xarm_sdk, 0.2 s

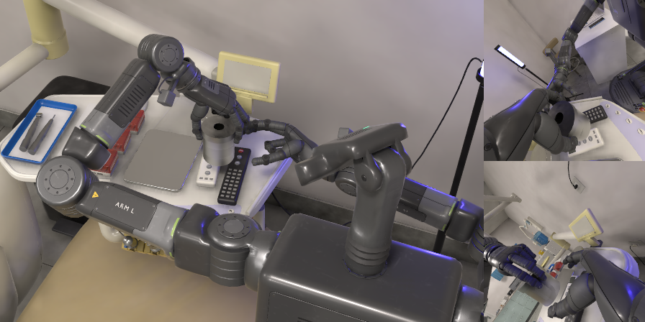R 397 319 92, -50 87 0, 87 50 0, 86, tips 15 -4 125, 24 98 126, 6 97 126, -10 41 62, -22 40 56. L 357 384 132, -2 0 -100, -35 94 1, 59, tips 15 -10 124, 24 -84 126, 6 -84 125, -10 -42 56, -22 -42 51. Camera -662 -95 1208, 64 27 -72, 37 -93 -1
right.set_servo_cartesian([396.8, 319.4, 91.7, -9.0, -89.9, -51.3])
right.set_gripper_position(766)
right.move_thumb(14.8, -3.7, 124.6)
right.move_index(23.6, 98.0, 125.5)
right.move_middle(5.7, 97.5, 125.6)
right.move_ring(-9.7, 41.2, 62.0)
right.move_little(-21.5, 39.8, 56.1)
left.set_servo_cartesian([356.9, 383.5, 132.3, 179.6, -0.8, -159.7])
left.set_gripper_position(524)
left.move_thumb(15.3, -9.9, 124.3)
left.move_index(24.1, -84.3, 125.5)
left.move_middle(5.9, -83.9, 125.4)
left.move_ring(-10.3, -42.3, 56.1)
left.move_little(-22.0, -41.8, 50.9)

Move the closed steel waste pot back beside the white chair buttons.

right.set_servo_cartesian([412.5, 290.3, 92.4, 8.7, -89.9, -68.8])
right.set_gripper_position(769)
right.move_thumb(14.9, -4.0, 124.7)
right.move_index(23.5, 98.4, 125.5)
right.move_middle(5.7, 97.9, 125.5)
right.move_ring(-9.7, 41.0, 63.2)
right.move_little(-21.5, 39.8, 58.0)
left.set_servo_cartesian([321.4, 420.5, 135.0, 179.5, -1.6, -157.2])
left.set_gripper_position(393)
left.move_thumb(16.0, -23.7, 123.4)
left.move_index(22.9, -78.7, 125.4)
left.move_middle(5.9, -76.9, 124.3)
left.move_ring(-10.6, -42.6, 56.0)
left.move_little(-21.6, -41.7, 50.8)
